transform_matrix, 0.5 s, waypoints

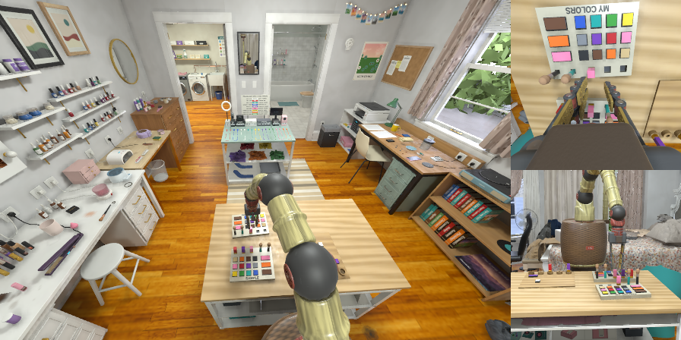R 705 20 133, -1 -1 -100, -13 -99 1, 35. Base. Camera 68 172 1091, 76 -20 -62, -25 -97 0
matrix: 0.991 -0.130 -0.006 0.705 -0.130 -0.991 -0.006 0.020 -0.005 0.007 -1.000 0.133; gripper: 0.035
base: 0.000 0.000 0.000

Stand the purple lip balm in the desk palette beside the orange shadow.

matrix: 0.989 -0.148 -0.012 0.539 -0.148 -0.989 0.002 -0.086 -0.013 0.000 -1.000 0.153
